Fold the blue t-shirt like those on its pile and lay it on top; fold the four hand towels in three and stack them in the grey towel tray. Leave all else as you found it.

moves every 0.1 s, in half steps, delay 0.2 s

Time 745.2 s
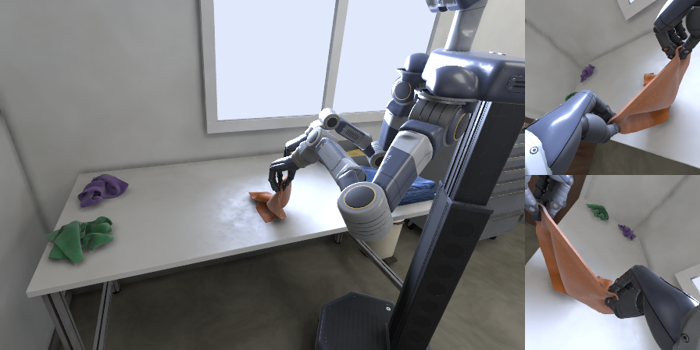C527 R535625514494600500400494500000t517542623i522554626m503548625r487547621l472549609e631617526 L520620464495600503582506443000t516461625i522449626m504451626r487453622l472451610e554579368

R562522487500500494500 L560536487e524516490
R560518489500500494500 L556538493498500496500
R550514491 L546534497498500496500
R538510495500500496500 L536526499
R522504500 L522516500
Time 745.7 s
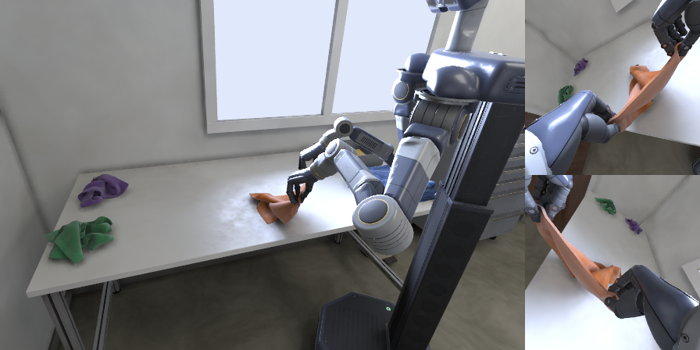C527 R552631510499600500400499501000t517543623i522554626m503548625r487547621l472549609e646615495 L536630460499600501582502443000t516461625i522449626m504451626r487453622l472451610e561584365

L508504502
hold
R502500500
hold
hold
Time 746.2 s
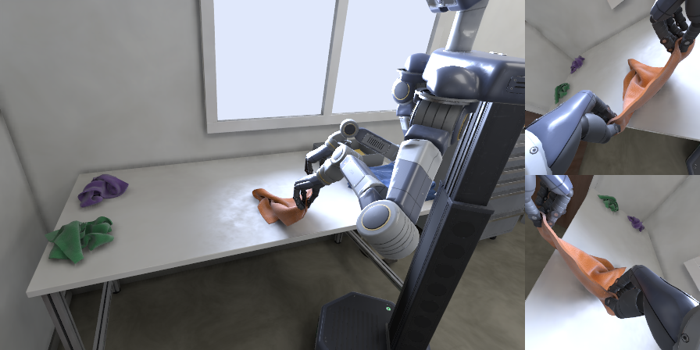C527 R555632510501600500400501501000t517543623i522554626m503548625r487547621l472549609e648614492 L539632460499600501582501443000t516461625i522449626m504451626r487453622l472451610e562585365

L502500502
L502500502498500500500
L502500502
hold
hold
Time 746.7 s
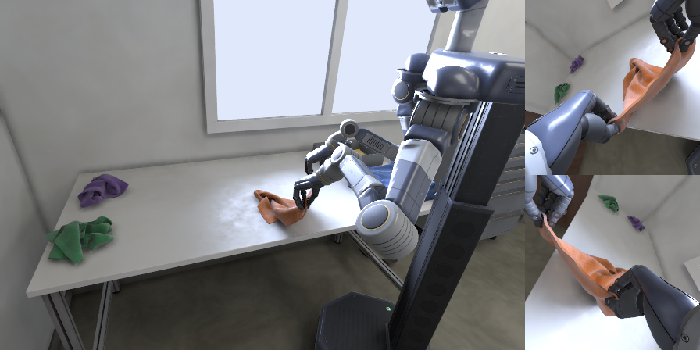C527 R555632510501600500400501501000t517543623i522554626m503548625r487547621l472549609e648614492 L539633460499600500582501443000t516461625i522449626m504451626r487453622l472451610e561586366

hold
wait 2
B498504495
B495512486
B492520476
B489528467
